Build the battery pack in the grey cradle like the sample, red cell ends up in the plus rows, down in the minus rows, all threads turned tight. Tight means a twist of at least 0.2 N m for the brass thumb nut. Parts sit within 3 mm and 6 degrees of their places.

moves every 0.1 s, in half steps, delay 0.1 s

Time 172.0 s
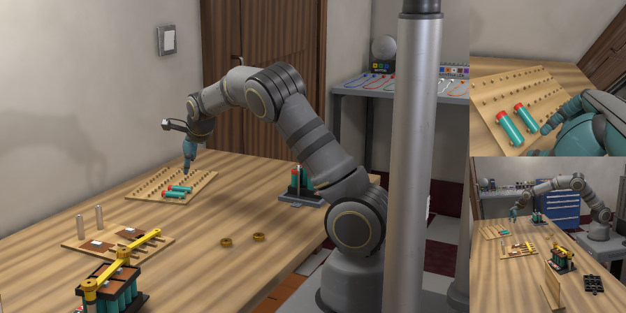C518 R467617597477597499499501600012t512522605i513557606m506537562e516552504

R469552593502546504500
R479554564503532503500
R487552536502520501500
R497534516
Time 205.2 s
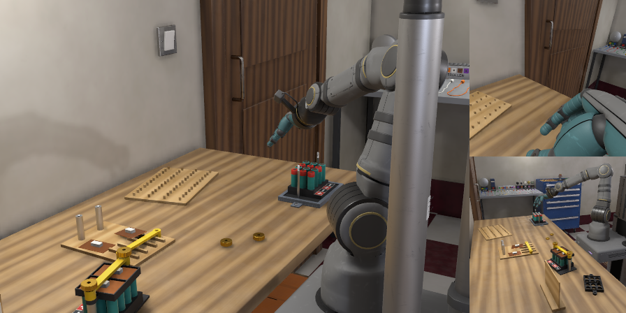C518 R517600591438576517521496598011t512522605i513557606m505535560e572541490

R366500425497490492500m500501501
R362502430497490492500m500501501
R360500436495490493500
R356500443497490495500m500501501
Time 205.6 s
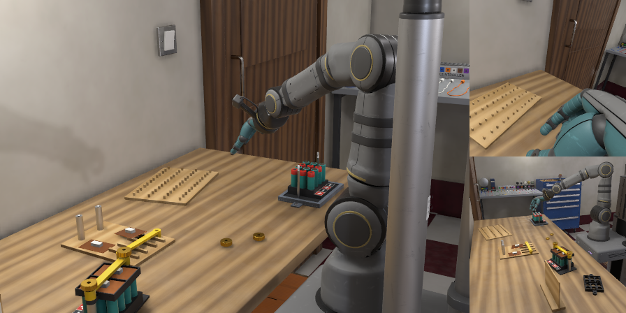C518 R495600579441580512516497599012t512522605i513557606m505536561e558537483

R351498449497490495500
R348500458497492495500
R349502463497492495500
R351506470497492495500
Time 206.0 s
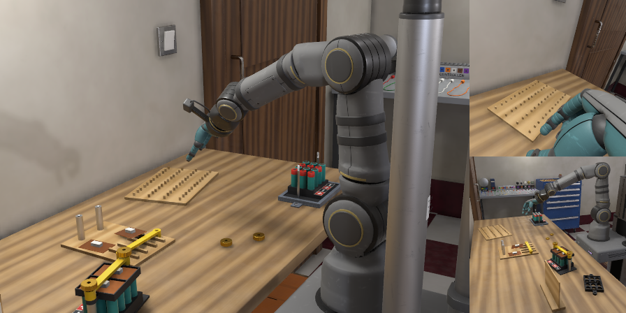C518 R469600570444583508511498599012t512522605i513557606m505536562e547537486

R352512474498492493500
R361526479500494494500
R374540483500494494500
R393556489498494496500
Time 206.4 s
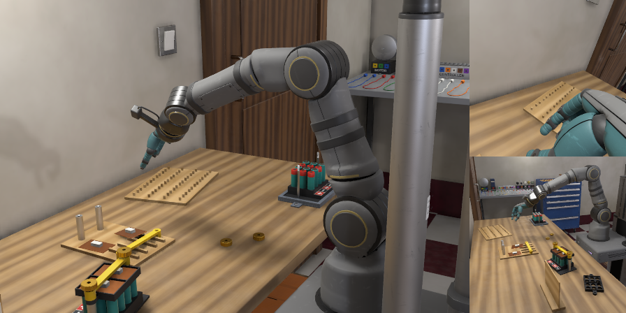C518 R444603565448585504507499600012t512522605i513557606m505537562e533541493

R409566492
R420572494500496497500
R429572493500496497500
R446564495
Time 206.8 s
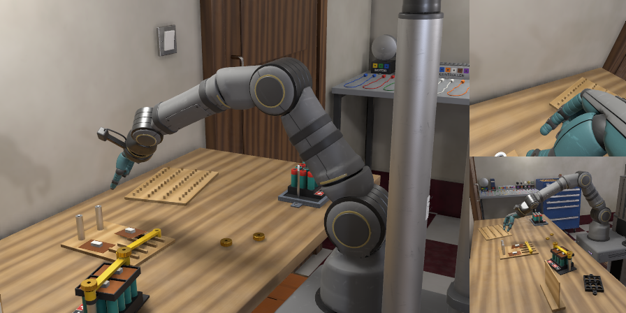C518 R428615563450586502504500600012t512522605i513557606m505537562e519548499

R467556498
R487534499
R497516500
hold
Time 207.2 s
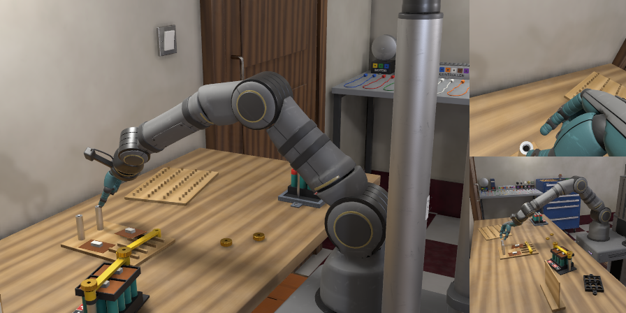C518 R422624563450587501503500600012t512522605i513557606m505537562e511554500

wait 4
R503498503
hold
hold
hold
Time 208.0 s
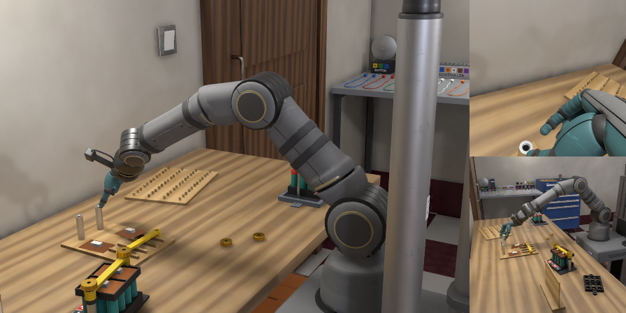C518 R422624563450587502503500600012t512522605i513557606m505537562e511554500

R497512497
R494524495500498500500
R491532492
R491532495
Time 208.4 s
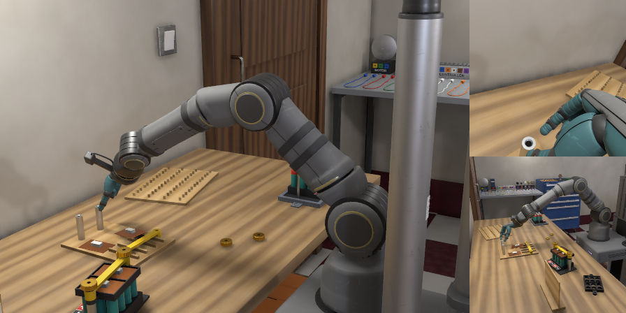C518 R422626562450587501503500600012t512522605i513557606m505537562e510555500

R490528496
R490524499
hold
R497506500
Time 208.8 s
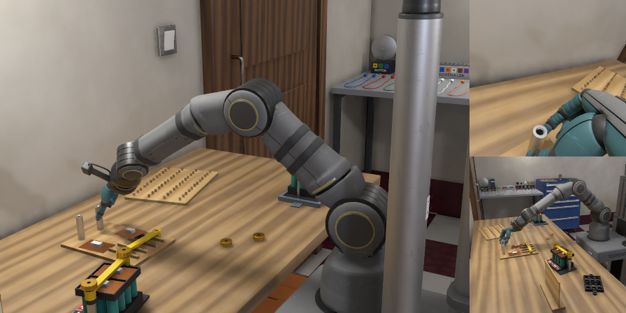C518 R420631561450587501502500600012t512522605i513557606m505537562e507558500

hold
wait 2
Rt500504500i500495500
Rt500507500i500493500
hold
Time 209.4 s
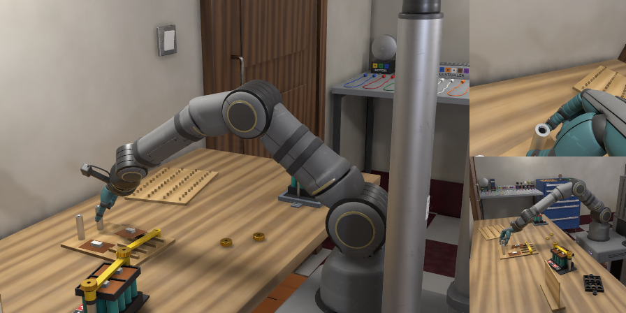C518 R420632561450587501502500600012t512522605i513557606m505537562e506558500

Rt500506500i501493500
Rt500502499i500496499
Rt500506498i501493498
Rt501510496i502490496m500500497
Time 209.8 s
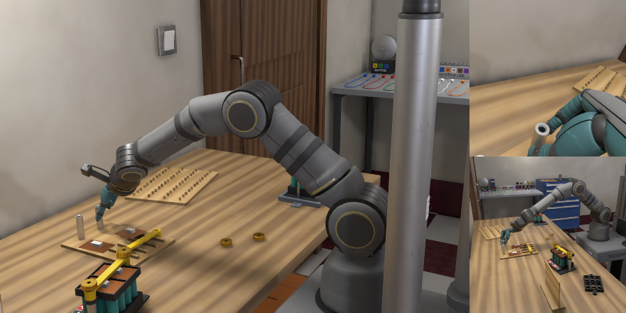C518 R420631561450587501502500600004t513527605i513551606m505537562e506558500

Rt501513496i502489496
R500496503
R500482503i502488496m500500497
R502464501t502512496
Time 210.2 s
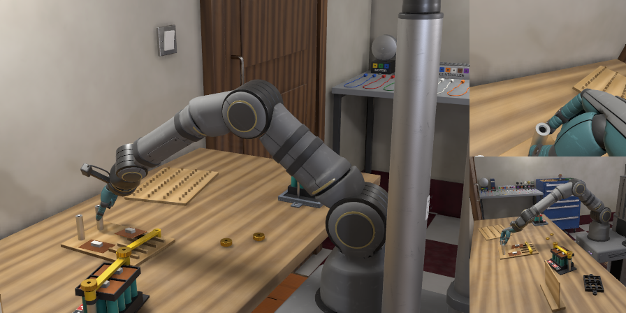C518 R420631561450587501502500600002t512528604i513549606m505537560e506558500

R502450501m500500497
R504444501500502500500
R522442508500510500500m500500497
R546440514500520500500
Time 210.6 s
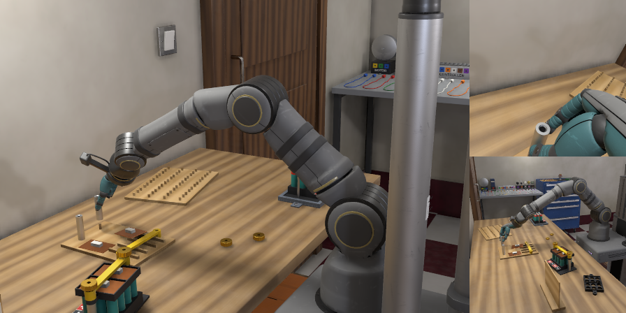C518 R420626561450587501502500600002t512528604i514549606m505537557e509556500

R581438526500536500500
R609438534500548500500m500501498
R630448542500558500500
R642462547500564500500
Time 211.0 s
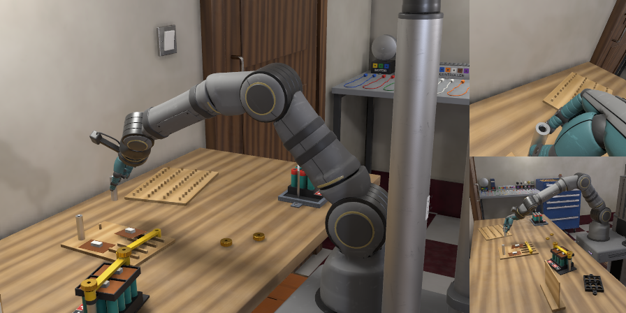C518 R431614565451587510520500598002t512528604i514550606m506537554e516549497

R646476548498568499500
R649482548498568499500
R651486550500568497500
R649488551501568498500
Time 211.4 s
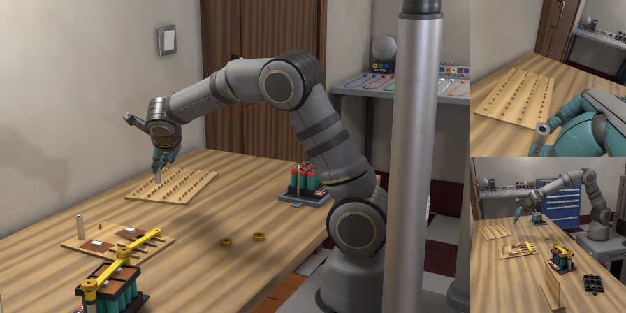C518 R456608574458586528556501583003t512528604i514550606m506538553e523544494

R647488551501568498500
R647490551500568500500t503512497
R648488550498568499500
R648488550498568499500
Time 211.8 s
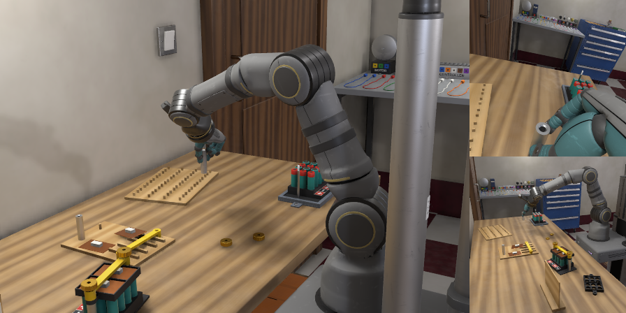C518 R479606582470586541581500558003t512528604i514550606m506538553e527543494

R647488551500568497500
R644490551501568498500
R639490550501564498500
R632490547500560500500
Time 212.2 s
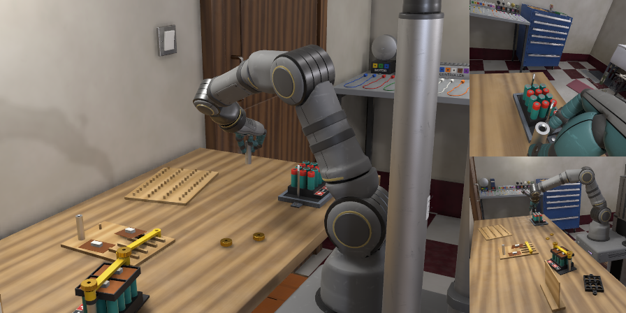C518 R506604591489587549598500521003t513528605i514550606m506538553e527544499

R621490544500556500500
R606494540500550500500
R576510529501536498500
R546526517501520498500
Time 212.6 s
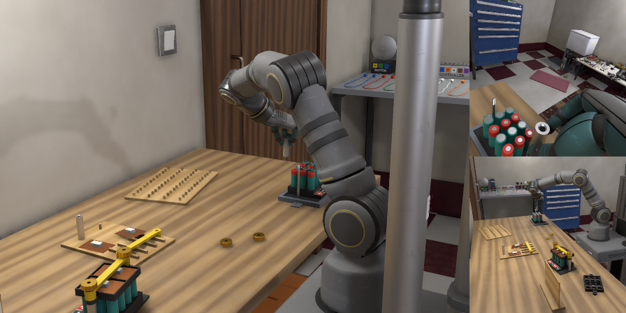C518 R529603599507587549599500485003t514528605i514550606m506538553e525548507

R519526506500508500500
hold
hold
hold
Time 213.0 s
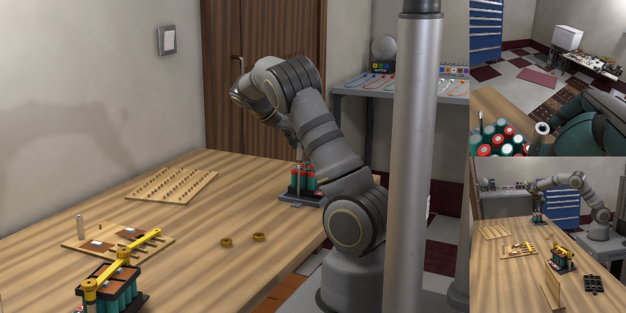C518 R538606602514587548596500472003t514528605i514550606m506538553e525550511

hold
hold
R497500500
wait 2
R497502497498500496500
R497504495497500495500
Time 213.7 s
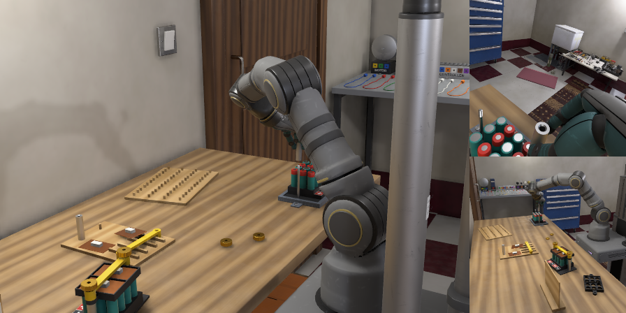C518 R537606602514587548596500472003t514528605i514550606m506538553e524550511

R497504495497500495500
hold
R501506498
R500510500
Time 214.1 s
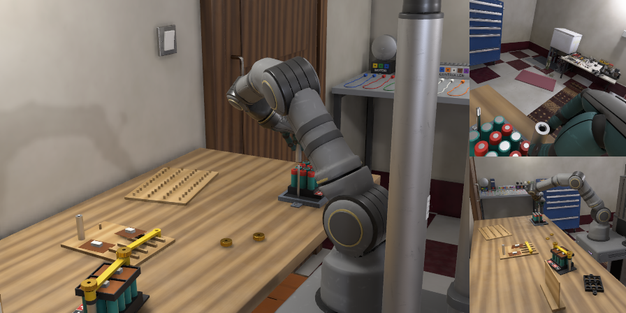C518 R537607601516587547596498472003t514528605i514550606m506538553e524551511

R500512500
R500510500
R500508500
R500508500
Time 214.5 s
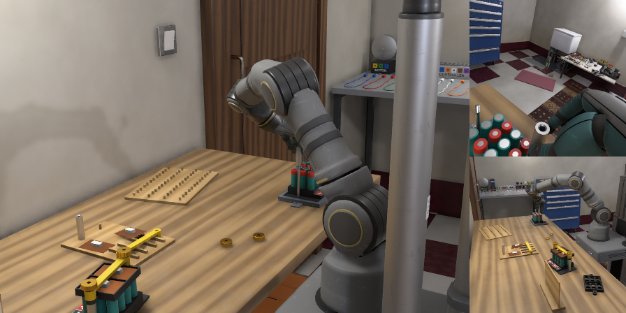C518 R537609601516587547596497472003t514528605i514550606m506538553e523551511

R499508502
R500508500
R500506500
hold
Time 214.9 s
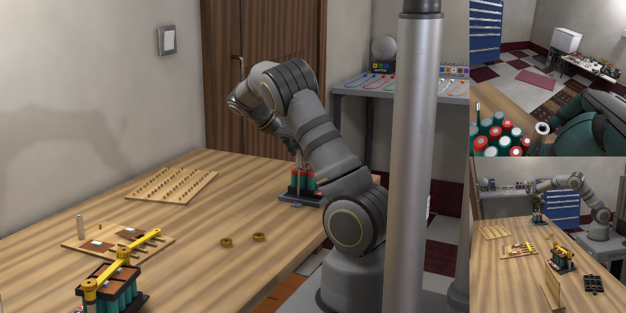C518 R537610601516587547596497472003t514528605i514550606m506538553e523551511

hold
hold
R500508500
R500516500
R500530500
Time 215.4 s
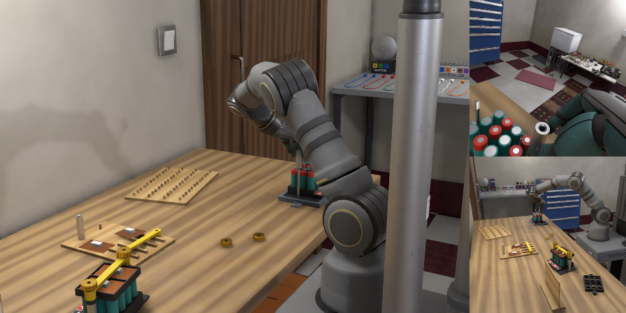C518 R537611601516587547596497472003t514528605i514550606m506538553e523551511

R499538502
R499550502
R500556500
R500560500
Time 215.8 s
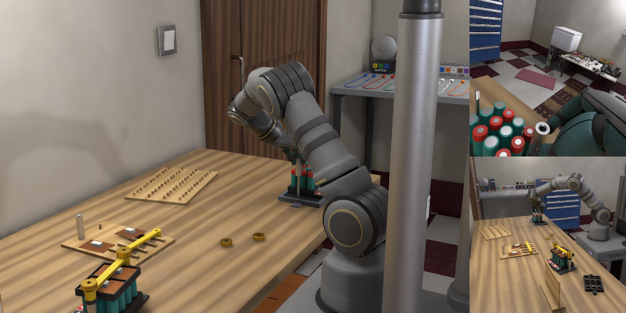C518 R537616601516587547596497472003t514528605i514550606m506538553e521553512

R500558500
R500548500
R500536500
R500524500
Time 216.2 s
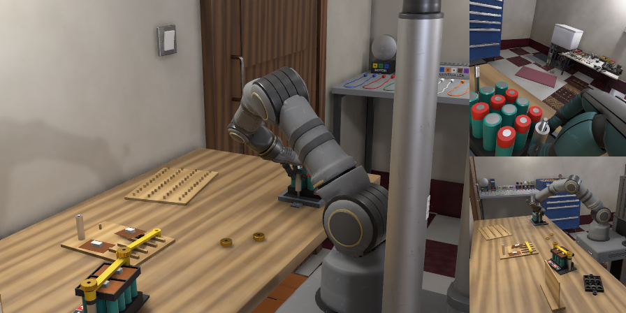C518 R537627601516587547596497472003t514528605i514550606m506538553e519556515

R500516500
hold
R500504500
hold
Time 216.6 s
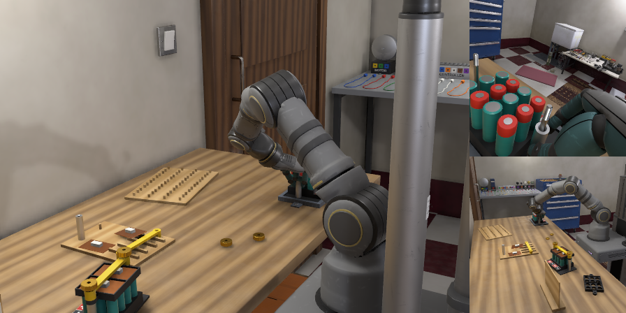C518 R537631601516587547596497472003t514528605i514550606m506538553e518557516

hold
hold
Rt502509497i501491497
Rt500503499i500497499
Rt500499500i500501500
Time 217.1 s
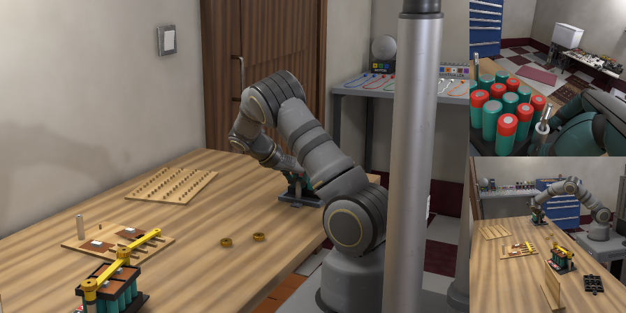C518 R537631601516587547596497472003t514528605i514550606m506538553e518558516

R500496500t500499500i500501500
R498482496t500498500i500502500
R497466492t500498500i500502500
R491454486499498502500t500495500i500506500m500500501
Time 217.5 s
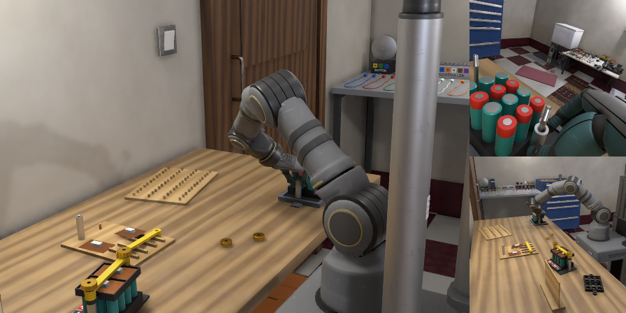C518 R537630601516587547596497472006t514526605i514552606m506538553e518557515

R480450483496494502500t499496500i499505500m500501503
R449458474489478501500i499503499m500499506
R415468463482462503500t499500499m500500505
R386480454476448503500m500499506
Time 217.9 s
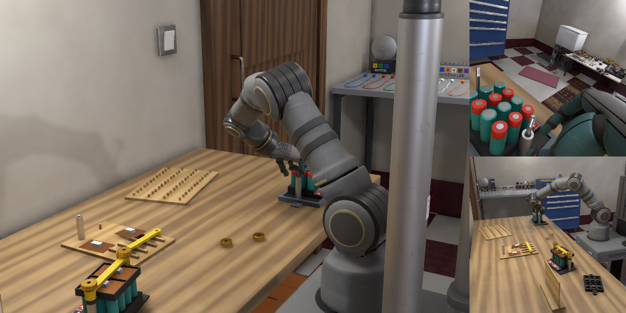C518 R533623598513588545597497476013t513522605i513557606m506538556e520553511

R372484449472444502500m500499503
R365490448473440500500m500499503
R360492447476438497500
R359494446481436497500
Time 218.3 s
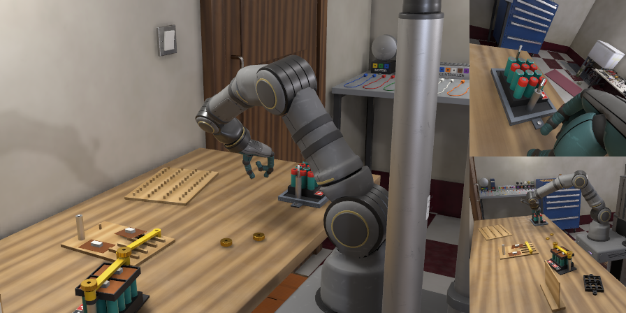C518 R512620589500594533600497509011t513523604i513557605m506536561e521549504

R357496444483436495500
R356496446487436497500e489502485
R356496446491436498500
R359498446499436502500
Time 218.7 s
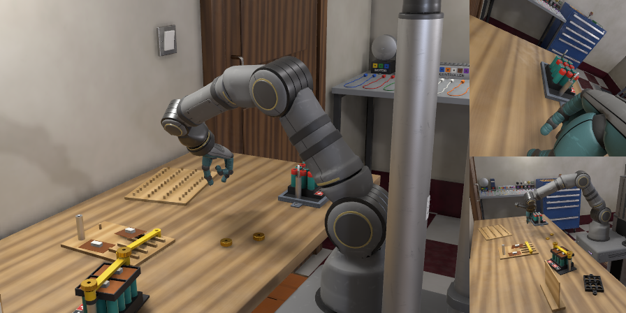C518 R483619577491598520586498551011t513523604i513557605m506536562e519548500

R359498443502436504500
R359498443505436510500
R359496443505436512500
R362496445508436518500
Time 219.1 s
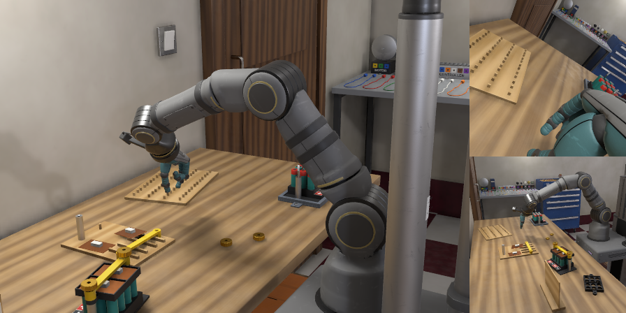C518 R461619569483597516564498577011t513523604i513557605m506536562e516549497

R363496447508436521500
R369498449507440525500
R375498452506442527500
R385498455503446527500
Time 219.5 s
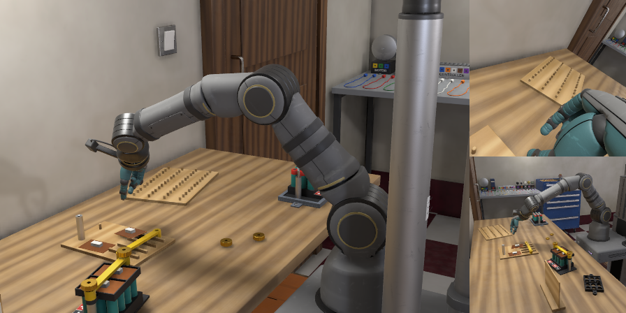C518 R434618557465593510527500596011t513523604i513557605m506536562e513551494

R398500461503452524500
R426514472501464520500
R452526485501478514500
R478524494
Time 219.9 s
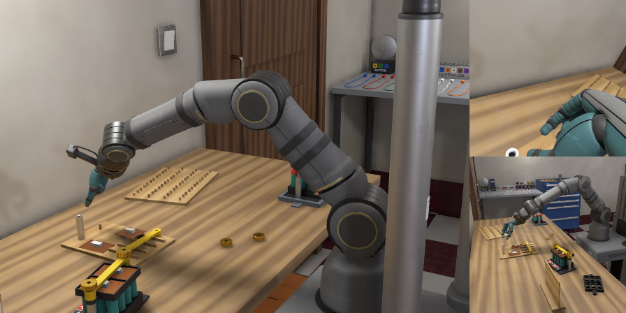C518 R417619550452588500500500600011t513523604i513557605m506536562e510553495

hold
hold
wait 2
R502500501
R500506500500498500500
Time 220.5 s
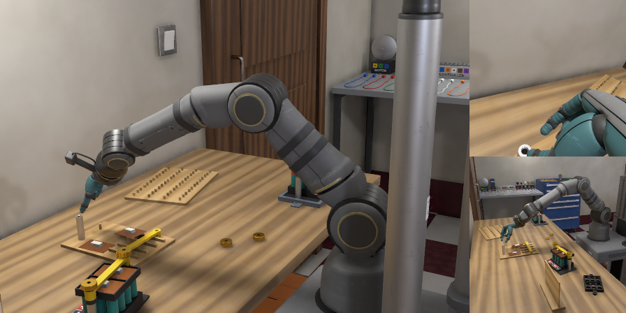C518 R415621550450587499497500600011t513523604i513557605m506536562e509554495

R497518497
R493528496
R490532496
R489530498
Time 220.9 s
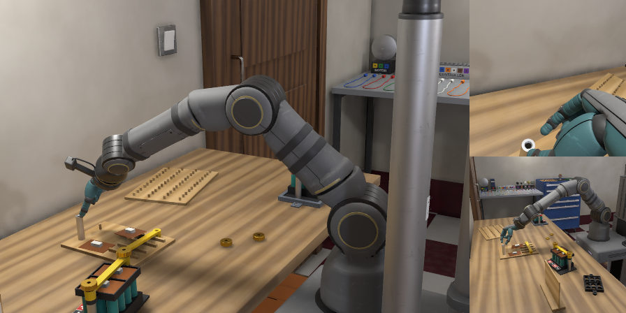C518 R414624549450587498496500600011t513523604i513557605m506536562e508555495

R489526498
R492518501
R494510500
R499502502
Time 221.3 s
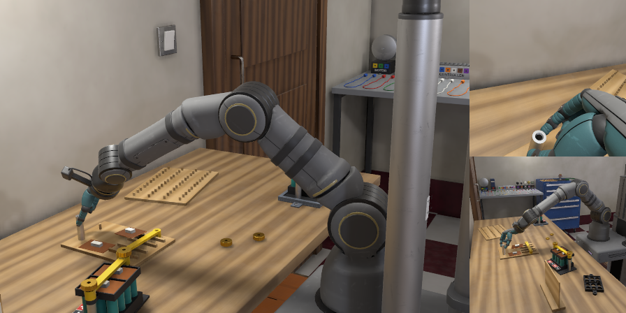C518 R412629549450587498496500600011t513523604i513557605m506536562e505558495

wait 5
R503498503
hold
hold
hold
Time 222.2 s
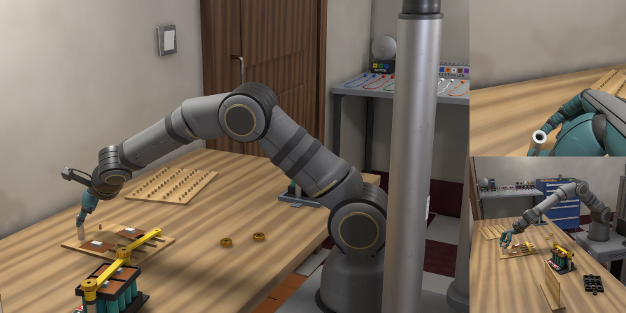C518 R412629549450587498496500600011t513523604i513557605m506536562e505558495

R500500500
hold
Rt500504500i500496500
hold
Ri500496500
Rt500503500i500496500
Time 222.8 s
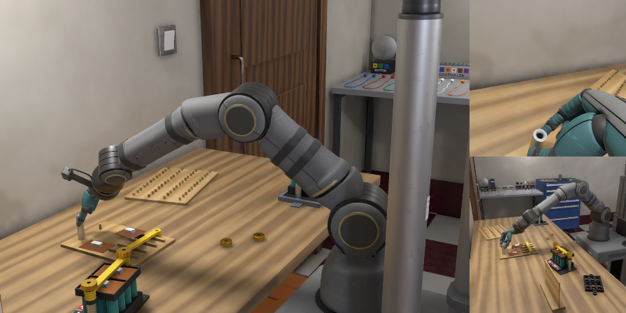C518 R412629549450587498496500600007t513525604i513554605m506536562e505558495

Rt500503500i500496500
Rt500498500i501496500
Rt500499500i500499500
Rt501505499i501496499
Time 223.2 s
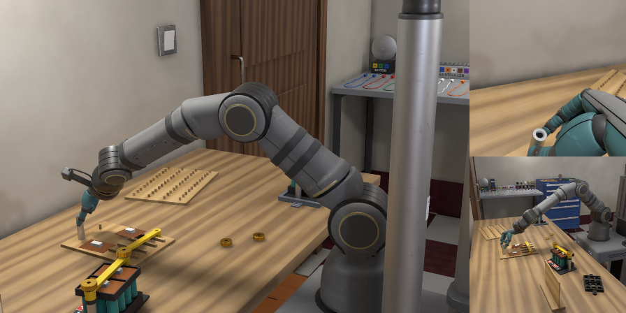C518 R412629549450587498496500600005t513526604i513551606m506536562e505558495

Rt501511497i501493497m500500498
Rt501512497i502490496m500500497
R502492501t501510497
R502478501m500500497
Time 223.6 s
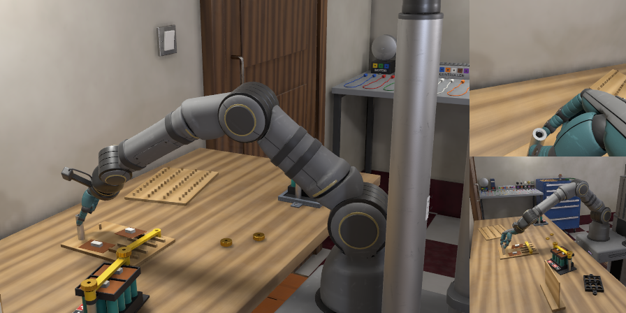C518 R412629549450587498496500600003t513527604i514549605m506536560e505558495

R502462501m500500497
R500454503
R502454501m500500497
R500456500
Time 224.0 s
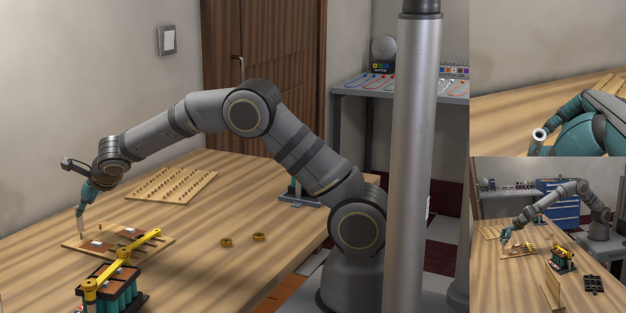C518 R412624549450587498497500600003t513527604i514549605m506537557e506556495

R500466500
R502480501m500500498
hold
hold
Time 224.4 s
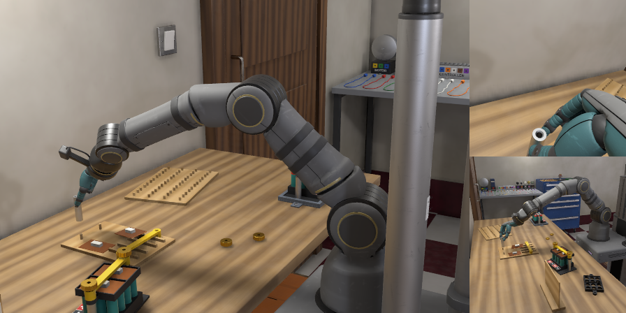C518 R412618549450587498497500600003t513527604i514549605m506537554e508555495

Rm500501499
hold
B498497500
B492489500
R502498501 B483477500
R505496504499500502500 B474466500
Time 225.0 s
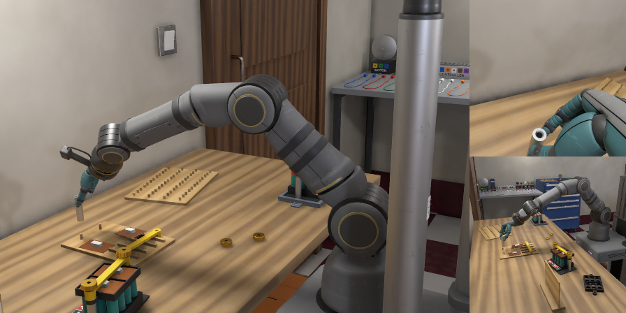C518 R413618549451587498496500600003t513527604i514549605m506538553e510555496

B467457501
B463452501
B461450501
B463452500
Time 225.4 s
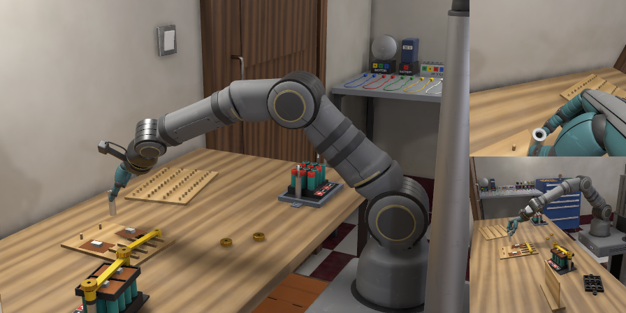C518 R433618557450587498496500600003t513527604i514549605m506538553e529555503

B467457500
B474465500
B481476500
B491488500
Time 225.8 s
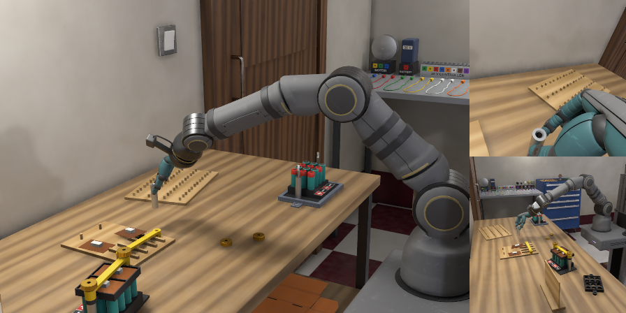C518 R454618565450586498496500600003t513527604i514549605m506538553e550555511

hold
hold
hold
hold
